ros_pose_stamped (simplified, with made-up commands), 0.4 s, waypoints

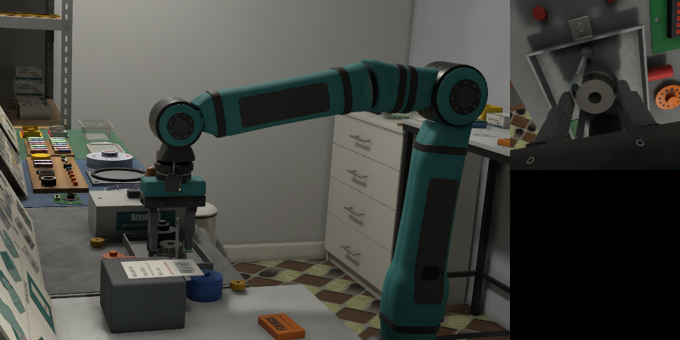R 544 46 41, 0 0 -100, 99 11 0, 53. Base. Camera 708 1407 465, -22 -95 -20, -98 21 6
pose: {position: {x: 0.5438, y: 0.0461, z: 0.0406}, orientation: {x: -0.669, y: -0.744, z: 0.001, w: 0.001}}
gripper: {position: 0.0532}
base: {forward: 0.0000, left: 0.0000, turn_left: 0.000}

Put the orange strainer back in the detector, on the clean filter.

pose: {position: {x: 0.5553, y: 0.0427, z: 0.1105}, orientation: {x: -0.629, y: -0.777, z: -0.001, w: 0.000}}
